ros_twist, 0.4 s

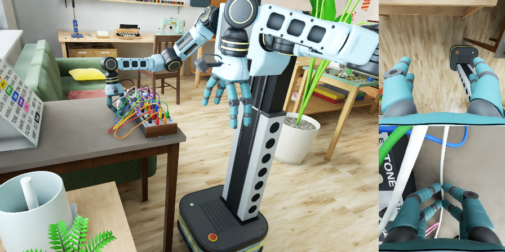R 498 -295 18, -10 20 -97, 99 -5 -11, 0, tips 18 -8 132, 19 8 132, -19 6 129, -19 -4 131. L 367 363 291, 0 0 -100, 0 -100 0, 112, tips 19 66 131, 19 -66 131, -19 -66 131, -19 66 131. Base. Camera 701 817 525, -42 -79 -46, -90 43 8

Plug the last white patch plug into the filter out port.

right_twist: {linear: {x: 0.056, y: 0.057, z: 0.006}, angular: {x: 0.02, y: -0.10, z: -0.52}}
right_gripper: {position: 0.000}
right_thumb: {thumb_x: 0.000, thumb_y: 0.000, thumb_z: 0.000}
right_index: {index_x: 0.000, index_y: 0.000, index_z: 0.000}
right_middle: {middle_x: 0.000, middle_y: 0.000, middle_z: 0.000}
right_ring: {ring_x: 0.000, ring_y: 0.000, ring_z: 0.000}
left_twist: {linear: {x: 0.000, y: -0.001, z: 0.000}, angular: {x: 0.00, y: 0.00, z: 0.00}}
left_gripper: {position: 0.112}
left_thumb: {thumb_x: 0.000, thumb_y: 0.000, thumb_z: 0.000}
left_index: {index_x: 0.000, index_y: 0.000, index_z: 0.000}
left_middle: {middle_x: 0.000, middle_y: 0.000, middle_z: 0.000}
left_ring: {ring_x: 0.000, ring_y: 0.000, ring_z: 0.000}
cmd_vel: {linear: {x: 0.000, y: 0.000}, angular: {z: 0.000}}
